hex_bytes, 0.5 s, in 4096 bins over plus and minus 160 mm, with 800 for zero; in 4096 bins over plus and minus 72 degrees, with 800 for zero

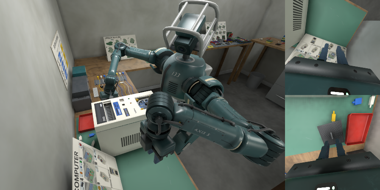R -228 656 718, -19 97 -11, -84 -22 -49, 22. L 46 433 246, 0 100 0, 50 0 -87, 27. Base. Camera 759, 1 60 80, 100 -2 0

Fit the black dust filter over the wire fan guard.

7DC7BD92B7F07FD7F9CC7800800800800800800C23800800800
